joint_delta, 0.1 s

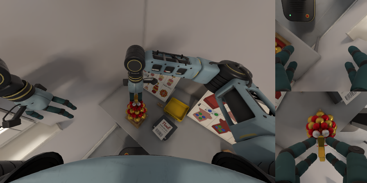R joints 84 17 -81 105 87 -98 -93, 384 9 298, 0 0 -100, -100 -1 0, 17, tips 18 -17 131, 19 17 131, -19 17 131, -19 -16 131. L joints 89 104 -72 144 105 -100 -47, 275 331 345, -1 -1 -100, -3 100 -1, 103, tips 19 60 131, 19 -60 131, -19 -59 131, -19 59 131. Torso joints 771. Base. Head 0 54. Camera 126 2 701, 58 0 -81, 0 -100 0

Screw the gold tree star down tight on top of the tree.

R502502498501502503829501i500500500m500500500r500501500 L501499502499502498500501i500500500m500500500r500500500 T499 B500500500
